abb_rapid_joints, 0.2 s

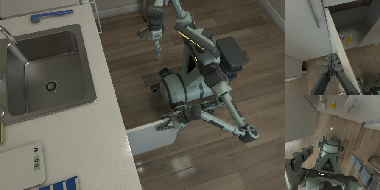R joints 155 10 -112 74 -27 103 -121, 407 20 949, 0 0 -100, 0 -100 0, 116. L joints 129 102 -102 131 -95 75 -151, 475 389 716, 68 -9 -73, -7 -100 7, 0. Torso joints 27. Camera 687 717 1839, -14 -44 -89, -96 29 1
T_ROB_R: MoveAbsJ [155.1,9.7,-111.6,74.2,-27.4,103.3,-120.8], vmax, fine, tool0;
T_ROB_R: g_MoveTo 116.0;
T_ROB_L: MoveAbsJ [129.1,101.9,-102.2,131.0,-95.3,74.7,-151.2], vmax, fine, tool0;
T_ROB_L: g_MoveTo 0.0;
Set_torso [27.0];

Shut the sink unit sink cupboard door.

T_ROB_L: MoveAbsJ [127.7,98.0,-101.7,134.5,-97.0,73.8,-143.7], vmax, fine, tool0;
